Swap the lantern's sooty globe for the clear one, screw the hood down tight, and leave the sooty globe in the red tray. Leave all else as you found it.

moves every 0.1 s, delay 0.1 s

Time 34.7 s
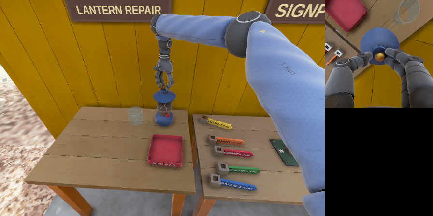C539 R503621456500600500441500580033t500472676i515527678m485527678e562525364

R498499498500548500500e492504501
R498499498501548500500e492504502
R497499498501548500500e493503501
R498498499501547500500e492503501
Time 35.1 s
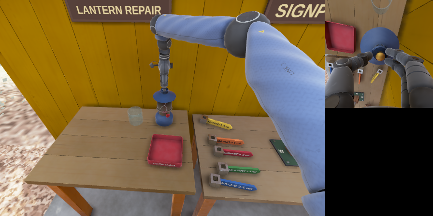C539 R503621456500600500507500600033t500472676i515527678m485527678e562525364

R498498499500543500500e491505501
R498499498500526500500
R499499498500509500500
hold
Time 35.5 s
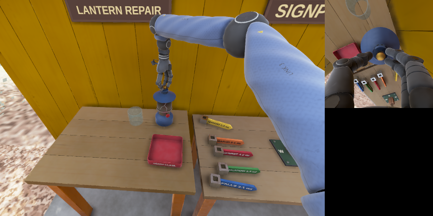C539 R502621456500600500554500584033t500472676i515527678m485527678e561525364

R499499499
Rt500505500i500496500m500495500
Rt500512500i500489500m500488500
R499499498500499500500e493498499
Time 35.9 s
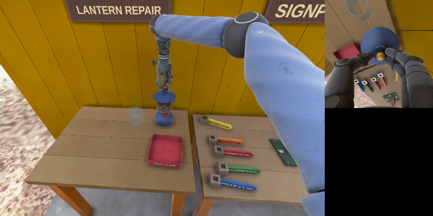C539 R502622456500600500554500584029t500474676i515525678m485525678e561526364

R499499498500498500500t500503500i500497500m500497500
R499498498500497500500t500500499m500499499
R499499498500495500500t500505497i500497498m500496497
R499499498500492500500t500508496i500495497m500493497
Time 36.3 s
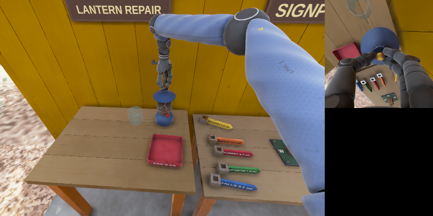C539 R502621456500600500551500586018t500480676i515520678m485521678e561523363

R499499498500484500500t500505498i500496498m500495498
R499499498500474500500t500506498i500495499m500493498
R500499498500462500500
R500500498500452500500t500506498e492490498
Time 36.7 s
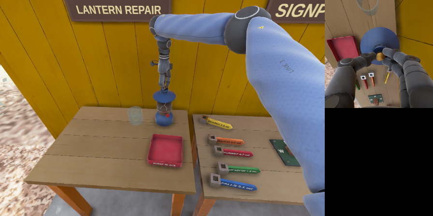C539 R502621456500600500523500597015t500482675i515519677m485520677e561522363

R500500499500447500500t500508497i500494498m500492498
R499499499500446500500t500509497i500493498m500492498
R499499499500446500500t500510497m500491498e490490497
R499500499500446500500m500491497
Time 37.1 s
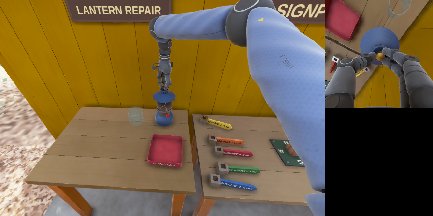C539 R503622456500600500448500586014t500482675i515518677m485519677e560516362

R499499499500446500500t500510496e487487496
R499500500500446500500
R498500500500446500500
R498499500500446500500e484488495
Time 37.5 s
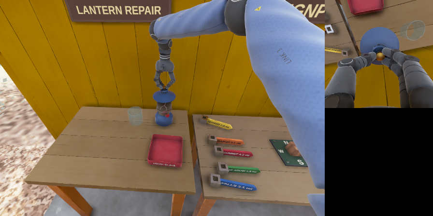C539 R503622457500600500403500522014t500482676i515518677m485518677e556509359

R498499499500446500500
R498499499500447500500
R498499500500447500500
R498499499500447500500
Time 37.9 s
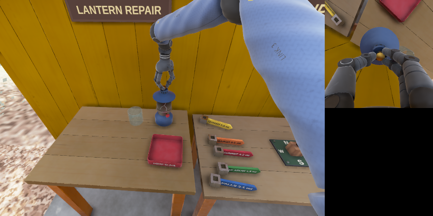C539 R503622457500600499416499446014t500482675i515518677m485518677e551502356

R498499499501448500500
R498500499501450500500
R498499499500451500500
R498500499500452500500
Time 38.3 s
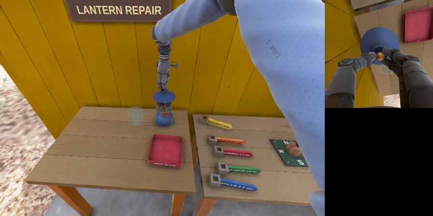C539 R503622457500600500477500403014t500482675i515518677m485518677e547497354

R498500499500452500500
R499499498500451500500
R499499498500451500500
R499500498500451499500
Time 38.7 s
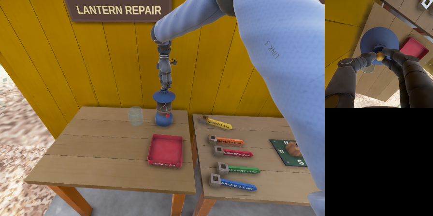C539 R502622457500600499547499412014t500482675i515518677m485518677e547497354

R499499498501451499500
R499499498500451500500
R500500498500452500500
R500500498500452500500
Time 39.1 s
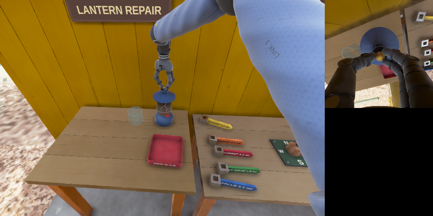C539 R502622457500600499594499465014t500482675i515518677m485518677e546497354

R500499498500451500500
R500499499500451500500
R500499499500452500500
R501498499500452500500
